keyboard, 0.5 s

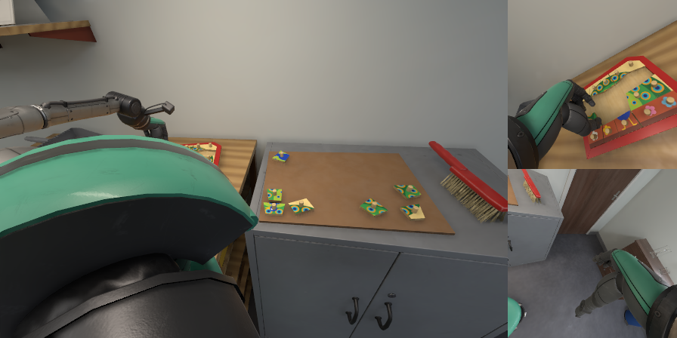R 397 155 -206, 0 100 -1, 87 0 50, 96, tips 15 -12 123, 21 106 124, 4 106 125, -13 107 122, -28 104 102. L -334 369 641, 0 100 1, 7 1 -100, 15, tips 15 -26 124, 15 -68 125, 6 -43 72, -10 -41 63, -22 -40 58. Base. Head 60 35. Camera 1359, -4 60 80, 100 7 0

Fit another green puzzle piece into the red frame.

L> d113 r1 s29 q2 middle 0 0 1 ring 0 1 2 little 0 1 1
